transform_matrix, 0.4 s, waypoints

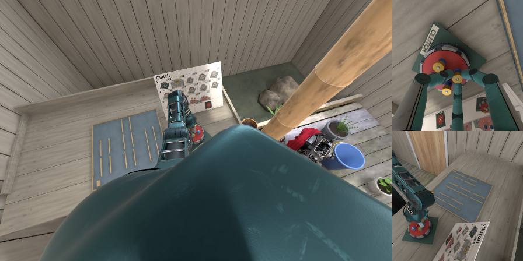R 355 -349 95, 0 0 -100, 99 -11 0, 20, tips 0 -19 152, 15 9 152, -16 9 152. Base. Head -53 63. Camera 69 -51 885, 28 -36 -89, -79 -61 0
matrix: 0.110 0.994 0.001 0.355 0.994 -0.110 0.004 -0.349 0.004 0.000 -1.000 0.095; gripper: 0.020; thumb: 0.000 -0.019 0.152; index: 0.015 0.009 0.152; middle: -0.016 0.009 0.152
base: 0.000 0.000 0.000
head: -0.918 1.097

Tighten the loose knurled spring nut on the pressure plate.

matrix: -0.698 0.717 0.004 0.354 0.717 0.697 0.005 -0.348 0.001 0.006 -1.000 0.095; gripper: 0.022; index: 0.016 0.009 0.152; middle: -0.017 0.010 0.152
head: -0.916 1.097
